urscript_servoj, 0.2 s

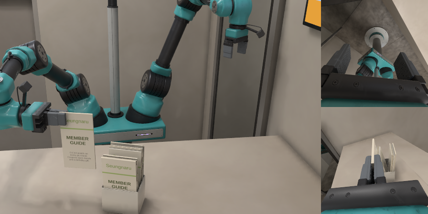R joints 9 45 48 71 79 85, 796 -252 271, 33 94 -1, 94 -33 -2, 4. L joints 1 -2 95 -20 86 33, 419 454 340, -1 0 -100, 54 -84 0, 94. Camera 1820 -218 733, -89 23 -39, 24 97 2
servoj([0.1608, 0.7814, 0.8354, 1.2349, 1.3727, 1.4875]) # right
rq_move(243) # right
servoj([0.0220, -0.0268, 1.6650, -0.3483, 1.5092, 0.5764]) # left
rq_move(0) # left

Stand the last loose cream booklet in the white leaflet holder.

servoj([0.1873, 0.8335, 0.7700, 1.3538, 1.3394, 1.4944]) # right
rq_move(255) # right
